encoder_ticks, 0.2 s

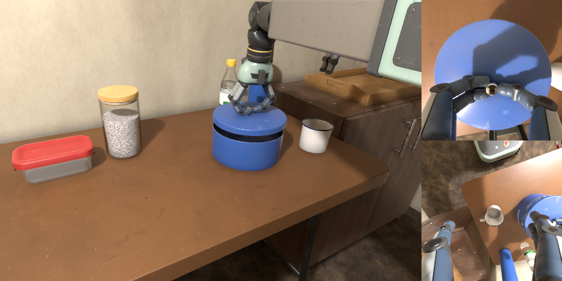R joints 6 102 142 0 -102 -81, 597 -224 265, 0 0 -100, 25 97 0, 126, tips 0 -75 146, 12 74 147, -12 74 147. L joints -16 88 264 0 -82 90, 733 -27 125, 11 -3 -99, -28 -96 0, 11, tips 0 17 130, 12 -11 130, -12 -10 131. Torso joints 624. Camera 163 433 412, 76 -46 -46, -50 -87 4
2112,3208,142,2048,886,1128,126,0,-75,146,12,74,147,-12,74,147,1864,3048,264,2045,1120,3071,11,0,17,130,12,-11,130,-12,-10,131,624

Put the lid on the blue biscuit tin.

2112,3208,142,2048,886,1128,126,0,-75,146,12,74,147,-12,74,147,1862,3039,265,2045,1128,3069,0,0,10,126,12,-6,128,-12,-4,128,624
